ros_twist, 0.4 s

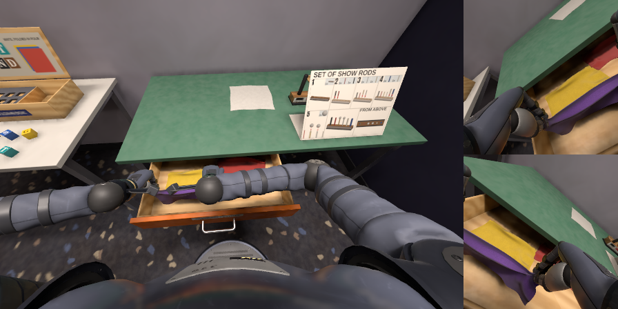R 387 68 815, 0 3 -100, 100 2 0, 0, tips 15 37 125, 22 48 125, 5 48 126, -13 47 122, -27 49 109. L 382 280 815, 1 -3 -100, -100 -2 0, 0, tips 15 -36 126, 21 -49 125, 4 -49 126, -13 -47 121, -27 -49 110. Base. Head -3 54. Camera 123 -4 1379, 58 -3 -81, -5 -100 0

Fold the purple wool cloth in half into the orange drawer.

right_twist: {linear: {x: 0.000, y: 0.000, z: 0.000}, angular: {x: 0.00, y: 0.00, z: 0.00}}
right_gripper: {position: 0.000}
right_thumb: {thumb_x: 0.000, thumb_y: 0.000, thumb_z: 0.000}
right_index: {index_x: 0.000, index_y: 0.000, index_z: 0.000}
right_middle: {middle_x: 0.000, middle_y: 0.000, middle_z: 0.000}
right_ring: {ring_x: 0.000, ring_y: 0.000, ring_z: 0.000}
right_little: {little_x: 0.000, little_y: 0.000, little_z: 0.000}
left_twist: {linear: {x: 0.000, y: 0.000, z: 0.000}, angular: {x: 0.00, y: 0.00, z: 0.00}}
left_gripper: {position: 0.000}
left_thumb: {thumb_x: 0.000, thumb_y: 0.000, thumb_z: 0.000}
left_index: {index_x: 0.000, index_y: 0.000, index_z: 0.000}
left_middle: {middle_x: 0.000, middle_y: 0.000, middle_z: 0.000}
left_ring: {ring_x: 0.000, ring_y: 0.000, ring_z: 0.000}
left_little: {little_x: 0.000, little_y: 0.000, little_z: 0.000}
cmd_vel: {linear: {x: 0.000, y: 0.000}, angular: {z: 0.000}}
head: {pan: 0.00, tilt: 0.00}
